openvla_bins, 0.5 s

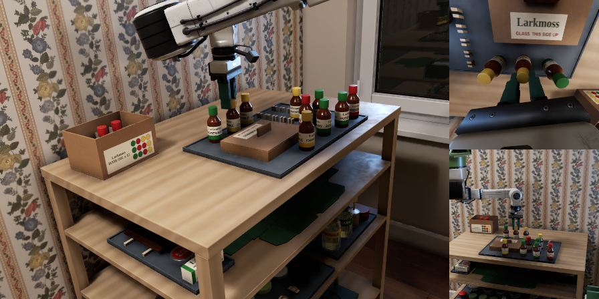R 11 -129 1138, 8 92 38, -43 38 -82, 23. Base. Camera 412, -8 -92 -38

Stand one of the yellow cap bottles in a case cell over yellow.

122 67 102 128 128 128 1 128 128 128
